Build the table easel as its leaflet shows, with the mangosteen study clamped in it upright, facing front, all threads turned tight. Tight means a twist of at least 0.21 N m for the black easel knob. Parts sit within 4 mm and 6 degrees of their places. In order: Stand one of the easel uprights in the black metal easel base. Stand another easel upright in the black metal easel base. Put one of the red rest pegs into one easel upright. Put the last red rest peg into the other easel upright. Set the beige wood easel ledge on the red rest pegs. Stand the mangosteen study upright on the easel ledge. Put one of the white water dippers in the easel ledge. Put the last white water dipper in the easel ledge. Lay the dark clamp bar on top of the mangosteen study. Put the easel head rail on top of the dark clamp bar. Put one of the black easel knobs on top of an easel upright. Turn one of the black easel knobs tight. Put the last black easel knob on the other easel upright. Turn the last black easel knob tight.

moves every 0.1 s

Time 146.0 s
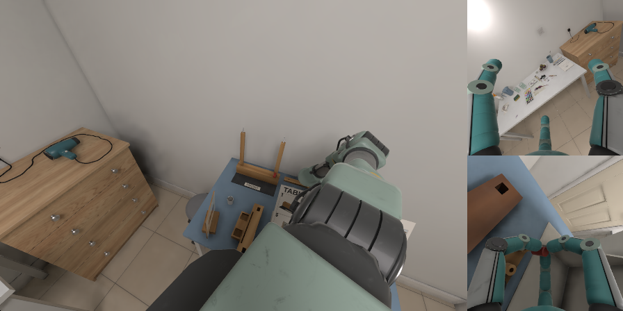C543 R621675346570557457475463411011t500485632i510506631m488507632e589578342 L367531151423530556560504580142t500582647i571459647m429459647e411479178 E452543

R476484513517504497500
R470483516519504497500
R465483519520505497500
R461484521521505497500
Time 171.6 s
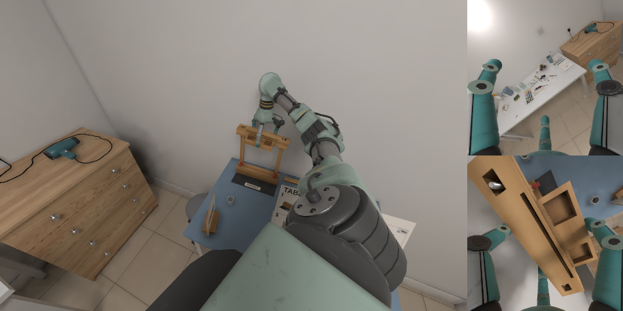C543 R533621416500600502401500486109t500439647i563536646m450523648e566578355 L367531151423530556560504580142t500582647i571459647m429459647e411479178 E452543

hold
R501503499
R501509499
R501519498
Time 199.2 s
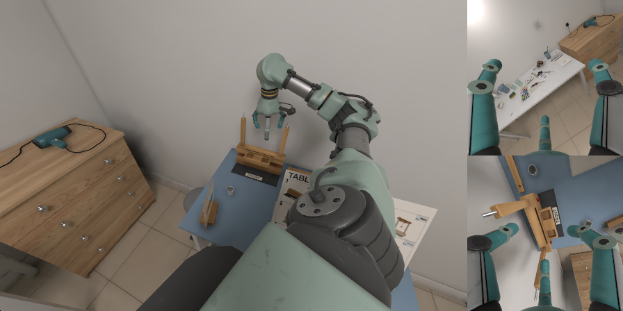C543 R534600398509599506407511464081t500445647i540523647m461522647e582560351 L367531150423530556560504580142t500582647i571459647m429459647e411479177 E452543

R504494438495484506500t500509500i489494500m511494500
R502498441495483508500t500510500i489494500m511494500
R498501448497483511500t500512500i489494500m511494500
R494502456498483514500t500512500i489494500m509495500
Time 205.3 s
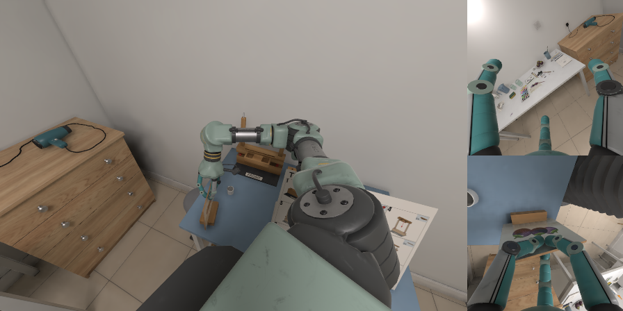C543 R477640346489593464442464427004t500490647i508503647m489506648e553581359 L367531150423530556560504580142t500582647i571459647m429459647e411479178 E452543

Rt500517491i479490485m524486484
Ri481491486m523486484
hold
R501498499i481492487
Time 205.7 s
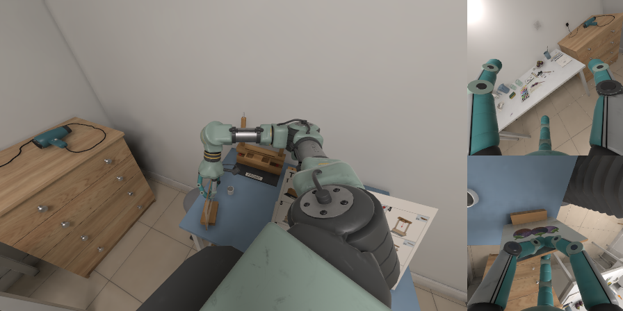C543 R477640346489593464442464427001t500492646i506502646m491506647e553581359 L367531150423530556560504580142t500582647i571459647m429459647e411479178 E452543

R501496499
R501492499
R501485500
R501479500
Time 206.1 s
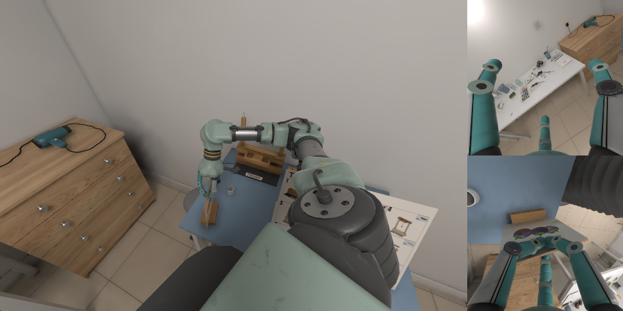C543 R477637346489593464442464427001t500492646i506502646m491506647e553580359 L367531150423530556560504580142t500582647i571459647m429459647e411479178 E452543

R501477500
R501479499i481493488m522485484
R501485499
hold
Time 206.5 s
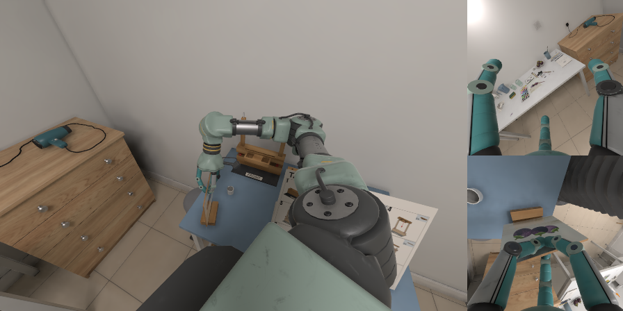C543 R477631347489593464442464427001t500492646i506502646m491506647e554577360 L367531150423530556560504580142t500582647i571459647m429459647e411479178 E452543

hold
hold
R501496500500502499500i481494488m522484484
R503492502501504499500
R506486505502509498500
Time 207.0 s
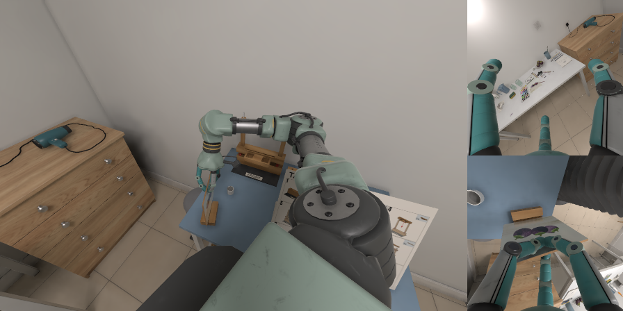C543 R478629347489593464439465429001t500492646i506502646m491506647e554576360 L367531150423530556560504580142t500582647i571459647m429459647e412479178 E452543

R509480508503513497500
R512475511503517496500i480495488m522484483
R515474514504520496500
R517474517504521496500
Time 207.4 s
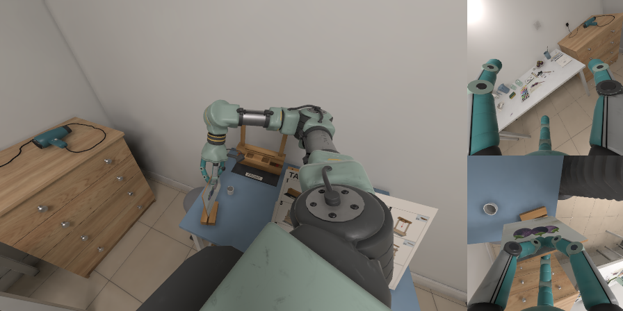C543 R481622351486595471425471441001t500493646i506502646m491506647e558570360 L367531150423530556560504580142t500582647i571459647m429459647e411479178 E452543

R519475520504521497500
R521477522503521497500i481496488
R523478523503521497500
R524480525503521497500
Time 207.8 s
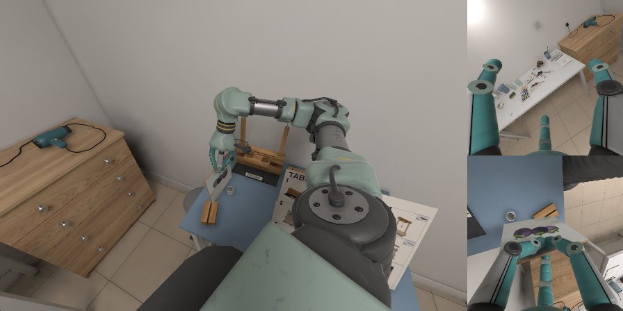C543 R488614359484596478411476461001t500493646i506502646m491506647e566564359 L367531150423530556560504580142t500582647i571459647m429459647e411479178 E452543

R525482526503521498500
R526484528503522499500
R527485529503522499500
R528486530503522499500i481497489m522483483
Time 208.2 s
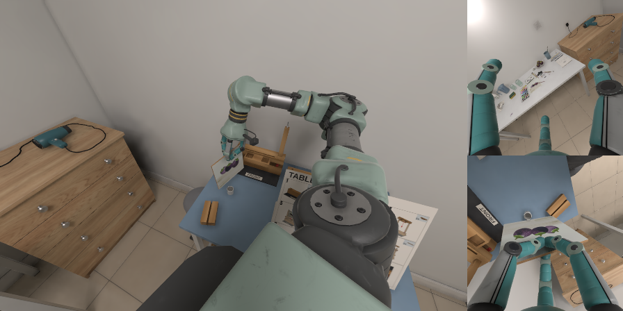C543 R497609369481597486404479484001t500493646i506502646m491506647e573560356 L367531151423530556560504580142t500582647i571459647m429459647e411479178 E452543

R529488530502521499500
R529489530502521500500
R529490530502521501500
R529491530503522501500
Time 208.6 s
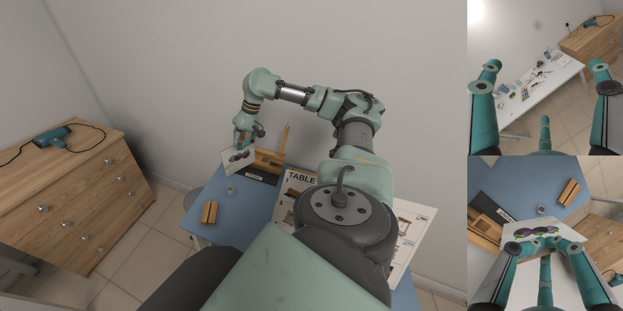C543 R506606380478597494403478508001t500493646i506502646m490506647e580557352 L367531151423530556560504580142t500582647i571459647m429459647e411479178 E452543

R529492530503522501500
R528492530502522501500
R528493529502522502500i481498489m523483482
R527494528502521503500
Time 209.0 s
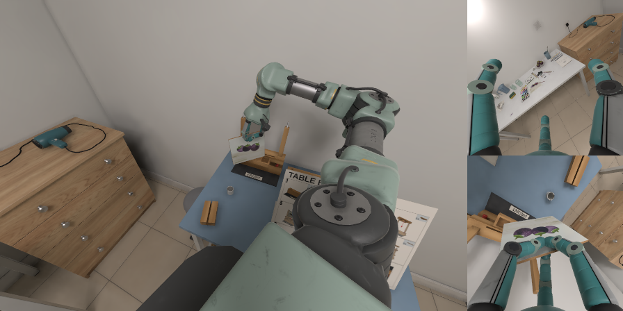C543 R515604391476597502408476533001t500493646i506502646m490506647e585554349 L367531151423530556560504580142t500582647i571459647m429459647e411479178 E452543

R526495527502521503500
R525496526502521503500
R524496525502521504500
R522497522502521504500
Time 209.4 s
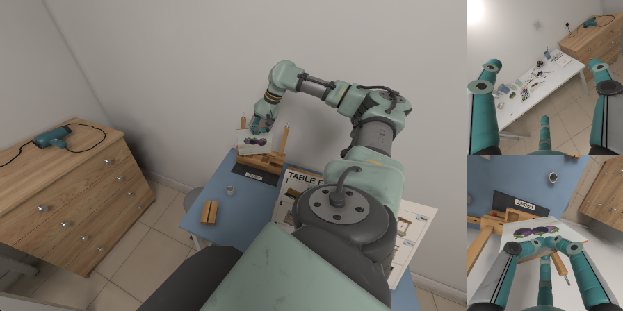C543 R523603401473596510420472554001t500493646i506502646m490506647e589553346 L367531151423530556560504580142t500582647i571459647m429459647e411479178 E452543

R521497520501521505500i480499490
R518497518501521505500
R516498517501521505500
R513500513501520505500
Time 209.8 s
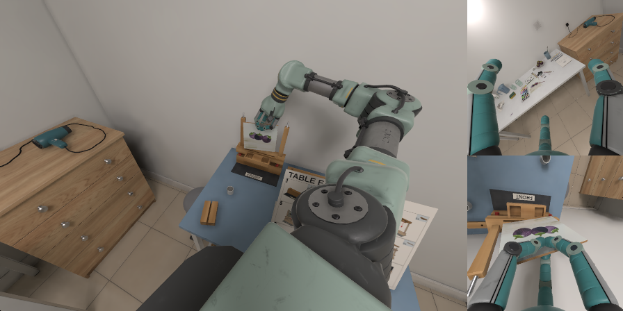C543 R529603408471594518438468571001t500493646i506503646m490506648e592551344 L367531151423530556560504580142t500582647i571459647m429459647e411479178 E452543

R511504509501517505500
R507508504501512504500
R505512501501508503500
R502511499
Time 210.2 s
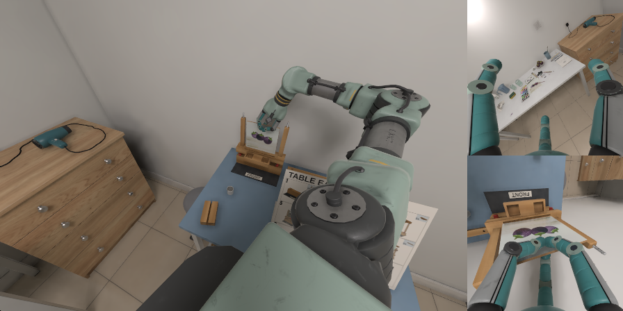C543 R532606410470593523450464579001t500493646i506503646m490506648e594550342 L367531151423530556560504580142t500582647i571459647m429459647e411479178 E452543

R500509498
hold
hold
R500499498500500500500i480500489m523482481
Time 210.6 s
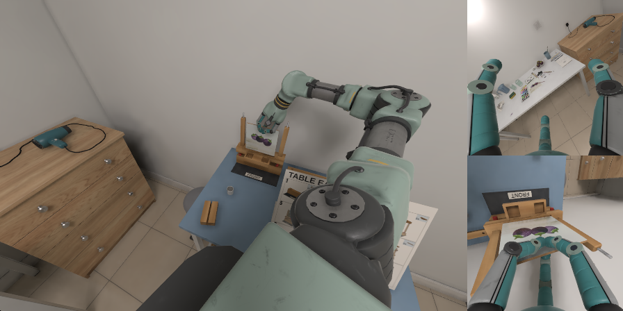C543 R532609410470592523451464579001t500493646i506503646m490506648e594550342 L367531151423530556560504580142t500582647i571459647m429459647e411479178 E452543

hold
hold
Rt500514491i482490486m523486484
hold
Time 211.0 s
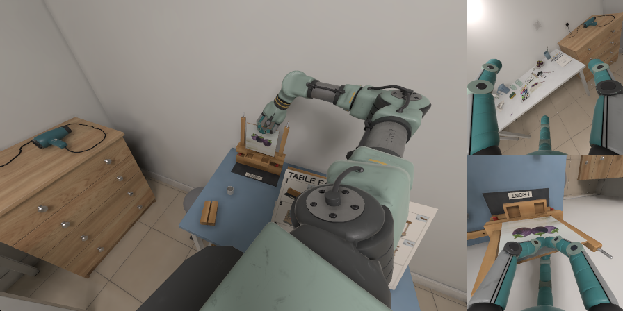C543 R532609410470593523451464579001t500493646i506502646m490506648e594550342 L367531151423530556560504580142t500582647i571459647m429459647e411479178 E452543

R500497498
hold
hold
R500498498
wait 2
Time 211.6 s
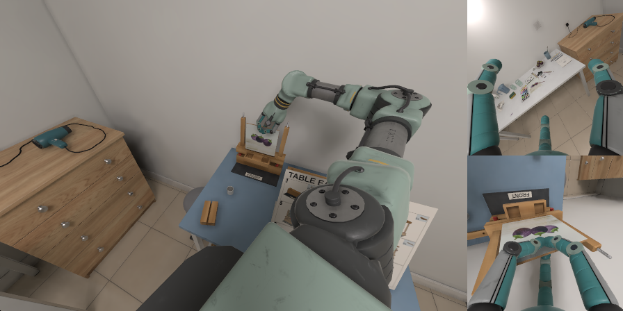C543 R532608410470592523451464579001t500493646i506502645m490506647e594550342 L367531151423530556560504580142t500582647i571459647m429459647e411479178 E452543

R500499499
R501501501502500500500
R501502501502499500500
R501503501
R501502500
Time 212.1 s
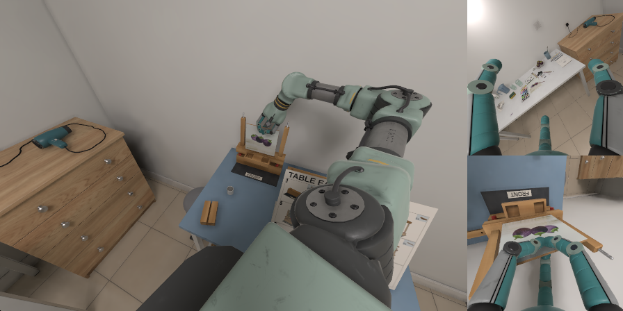C543 R532610410470592524450463579001t500492646i506502645m490506647e594550342 L367531151423530556560504580142t500582647i571459647m429459647e411479178 E452543

R501502500
R500502499
R500502499
R500503499
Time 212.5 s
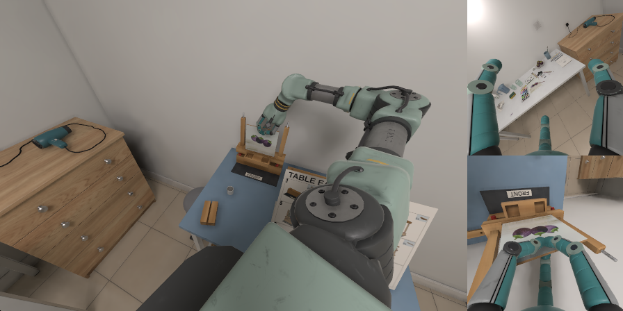C543 R532611411470592524450463578001t500493646i506502645m490506647e594550342 L367531151423530556560504580142t500582647i571459647m429459647e411479178 E452543

R501503499
R501504499
R500505499
R500505499
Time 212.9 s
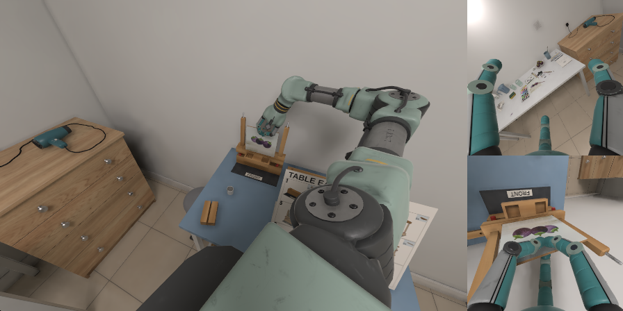C543 R532613411470592524450463578001t500493646i506502645m490506647e594551342 L367531151423530556560504580142t500582647i571459647m429459647e411479178 E452543

R500505498
R501505498
R500505499
R501504499
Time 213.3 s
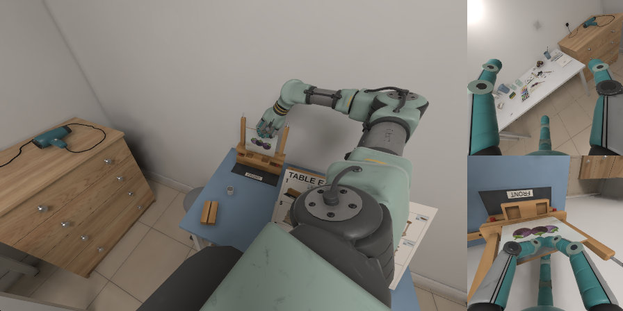C543 R532615411470592524450463578001t500492646i506502645m491506647e594551342 L367531151423530556560504580142t500582647i571459647m429459647e411479178 E452543

R500502499
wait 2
Rt500511494i486493491m517489489
Rt500504498i495498497m506496497
Rt500499500i501500500m499500500
Rt500498500i502501500m498501500
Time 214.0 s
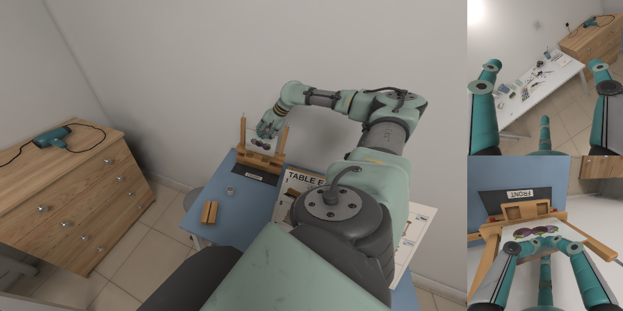C543 R532616411470592524450463578003t500492646i507502646m489507648e594551342 L367531151423530556560504580142t500582647i571459647m429459647e411479178 E452543

Rt500497500i503502500m498501500
Rt500496500i503502500m497502500
Rt500490500i509506500m493504499
Ri508506501m494503499
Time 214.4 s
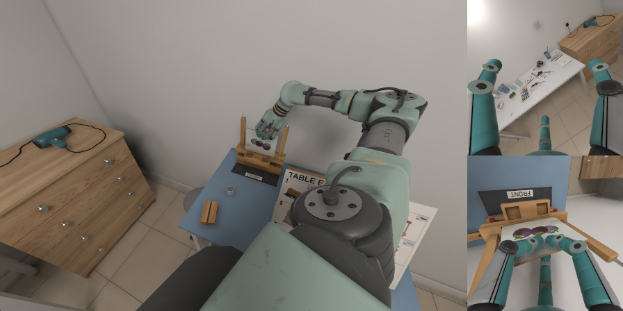C543 R532616411470592524450463578012t500486646i511504646m486509648e594551342 L367531151423530556560504580142t500582647i571459647m429459647e411479178 E452543

Rm496501499
hold
hold
R500495499i501501500m501500500
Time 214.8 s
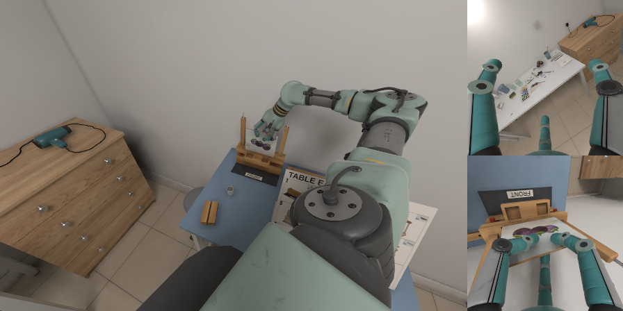C543 R532616411470592524450463578024t500480646i517509647m482510647e594551342 L367531151423530556560504580142t500582647i571459647m429459647e411479178 E452543

R500489499
R500479499
R501471499
R501469499
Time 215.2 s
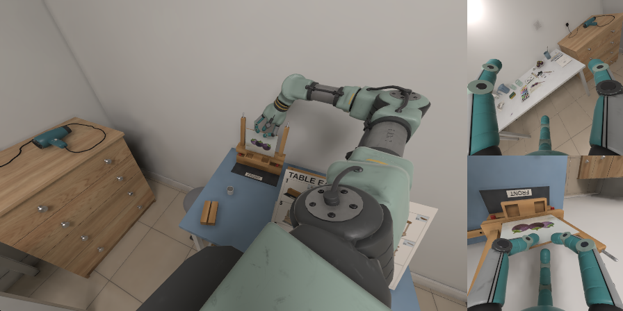C543 R532610411469592524450463578024t500480646i518510647m483510647e594550342 L367531151423530556560504580142t500582647i571459647m429459647e411479178 E452543

R500473498
R500482498
hold
hold
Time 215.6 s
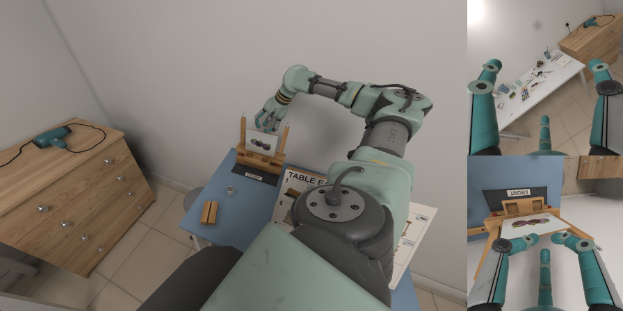C543 R532604411470592524450463578024t500480646i518510647m483510647e594550342 L367531151423530556560504580142t500582647i571459647m429459647e411479178 E452543

hold
R500498499
R500494499e500498501 L500495498e499495501
R500486499e500490500 L500487498e499488501
R501477499e500481500 L500477498e500479501
R501469499e500475500 L500470498e502473502
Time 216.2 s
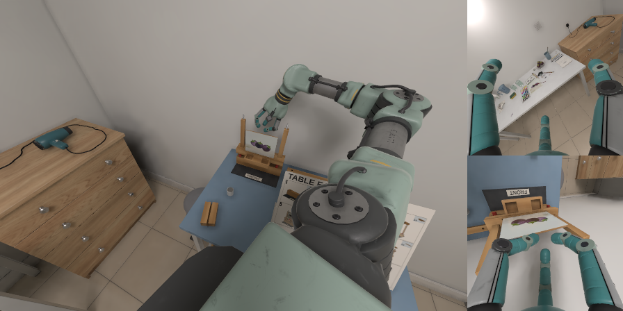C543 R532604411469592524450463578024t500480646i518510647m483510647e594550342 L367530151423530556560504580142t500582647i571459647m429459647e411479178 E452543

R501466499e499473501 L501468498e503471502
R500469499e499474501 L501470498e501472502
R500472498e499474501 L500473499e499473501
R500472499e500473500 L500473499e499473501
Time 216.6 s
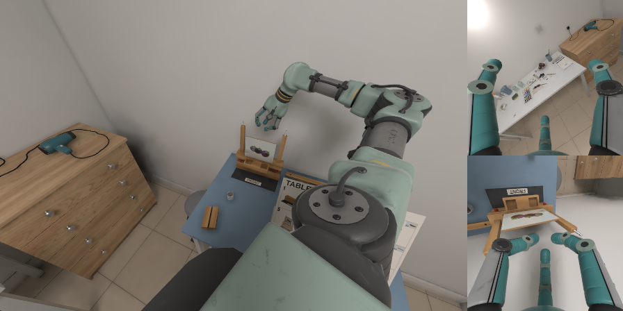C543 R532602411469592524450463578024t500480646i518510647m483510647e594550342 L367529151423530556560504580142t500582647i571459647m429459647e412478178 E452543

R500473499e500473500 L500474499e499473501
R500476499e500473500 L500477498e497475500
R500483498e500478500 L500484498e495481498
L500492498
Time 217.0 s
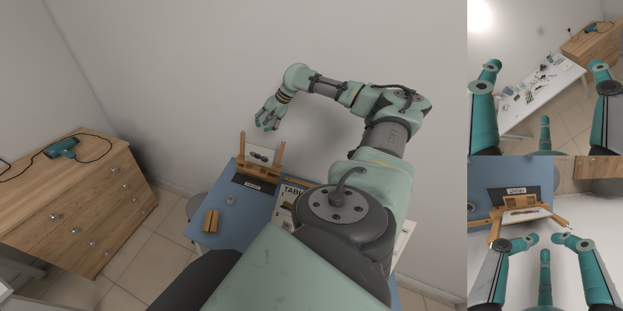C543 R532603411469592524450463578024t500480646i518510647m483510647e594550342 L367530151423530556560504580142t500582647i571459647m429459647e412478178 E452543

hold
hold
hold
hold
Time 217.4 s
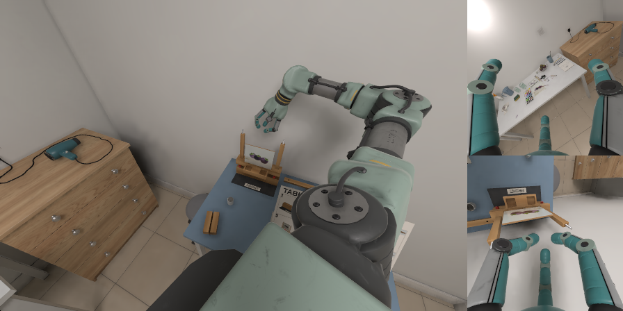C543 R532604411470592524450463578024t500480646i518510647m483510647e594550342 L367531151423530556560504580142t500582647i571459647m429459647e411479178 E452543

L501498498
Rt500496501i503502500m496502500
R499501497501499499500t500489501i509506500m490505500
R496505495501497498500
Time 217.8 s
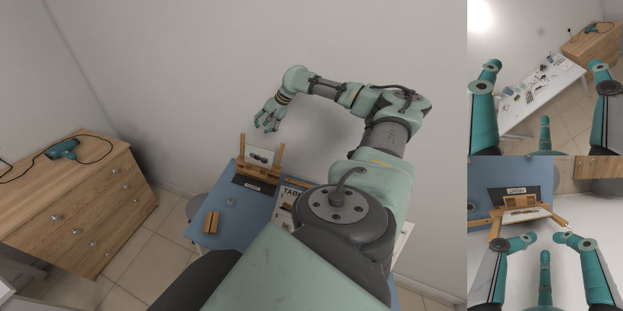C543 R532605411470592524450463578036t500473647i522513647m478513647e594550342 L367531151423530556560504580142t500582647i571459647m429459647e411479178 E452543

R492514491502493496500t500493500
R488522487503489494500
R485530484504486492500
R482534481504484491500
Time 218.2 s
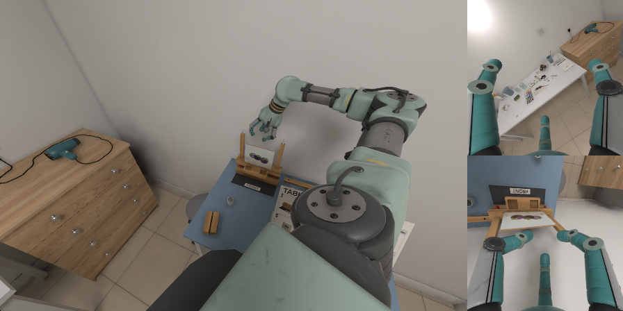C543 R528613407474593524438464570046t500469647i526516647m473515647e593551343 L367531151423530556560504580142t500582647i571459647m429459647e411479178 E452543

R481536480504483490500
R481536480504483490500
R480536480504483490500
R481536480503483490500
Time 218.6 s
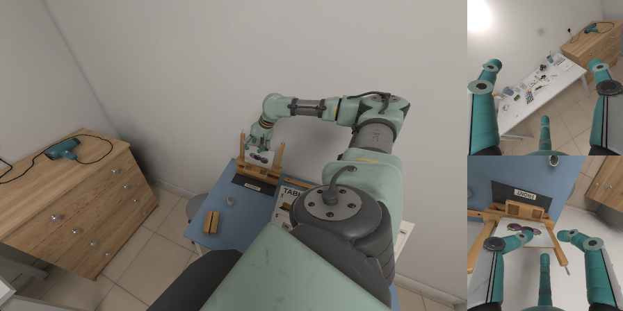C543 R521626400480595524421470554046t500469647i527516647m473515647e590554346 L367531151423530556560504580142t500582647i571459647m429459647e411479178 E452543

R480537480503483491500
R481537480502483491500
R481537480502482490500
R481536480502482490500
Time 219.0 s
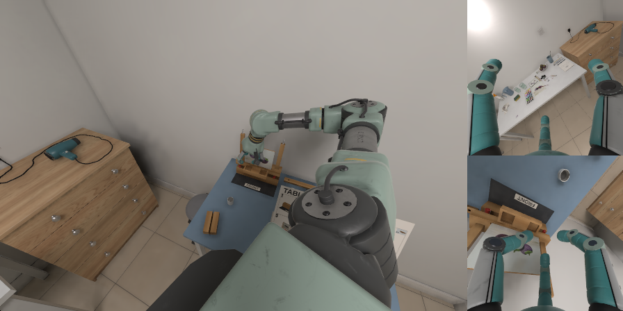C543 R515639394486596523409479535046t500469647i527516647m473515647e584560350 L367531151423530556560504580142t500582647i571459647m429459647e411479178 E452543

R481536480502482490500
R481537480502483491500
R481537480501482491500
R481537481501482491500e473523510
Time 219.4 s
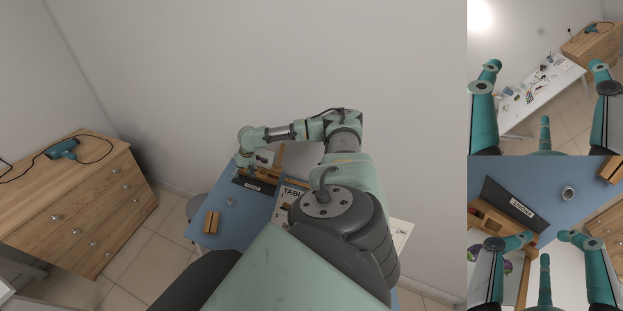C543 R508653387492597522402489514046t500469647i527516647m473515647e576568353 L367531151423530556560504580142t500582647i571459647m429459647e411479178 E452543

R481537481500482490500e470523510
R480536481500483490500
R481536480500483490500
R481536480500483491500
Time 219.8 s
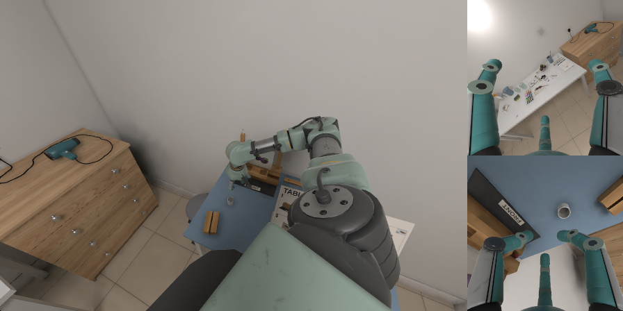C543 R502666381499598521400501494046t500469647i527516647m473515647e566576356 L367531150423530556560504580142t500582647i571459647m429459647e411479178 E452543

R482535482500483492500
R484532483499484492500
R487525487499488494500
R491517490499491495500
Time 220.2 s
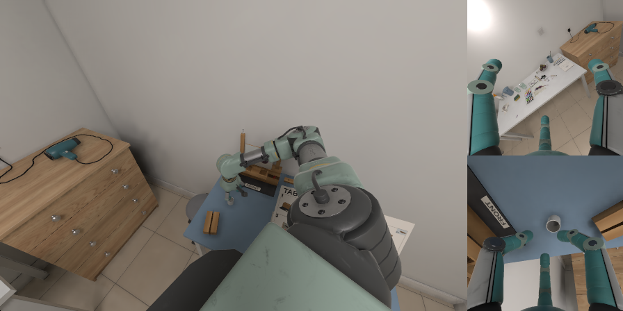C543 R497676376504598520403509476046t500469647i527516647m473515647e556584357 L367531150423530556560504580142t500582647i571459647m429459647e412479177 E452543

R496509494
hold
hold
hold
hold
